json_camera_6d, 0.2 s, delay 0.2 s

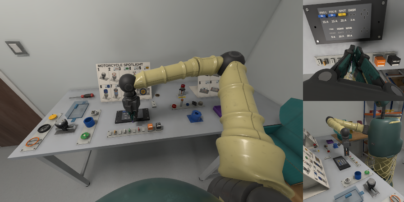R -106 98 612, 0 78 63, 97 14 -18, 4. Base. Head -20 39. Camera 534, 0 -78 -63
{"arm": {"position": [-0.106, 0.098, 0.612], "rotation": [0.227, -0.611, 0.759, 0.974, 0.141, -0.178], "gripper": 0.004}, "base": [0.000, 0.000, 0.000], "head": [-0.350, 0.680]}

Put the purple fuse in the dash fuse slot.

{"arm": {"position": [-0.102, 0.062, 0.657], "rotation": [0.777, -0.400, 0.485, 0.629, 0.485, -0.608], "gripper": 0.000}, "base": [0.000, 0.000, 0.000], "head": [-0.349, 0.680]}
